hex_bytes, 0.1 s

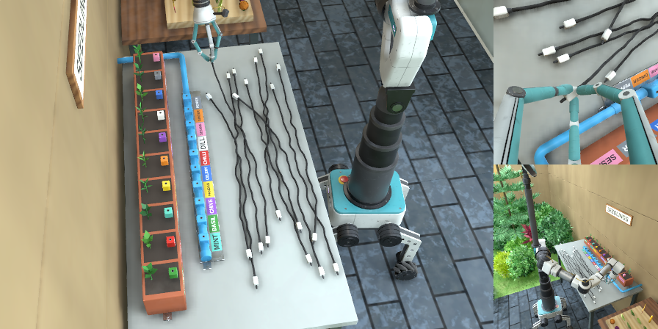R -129 1406 1617, 13 94 -32, -68 -14 -72, 9, tips 0 -12 197, 6 5 198, -13 4 198. Base. Camera 2294, 0 78 62, 100 0 0

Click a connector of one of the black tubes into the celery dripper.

7CF7EC84681680380DEE5800800800800800800800800800800800800
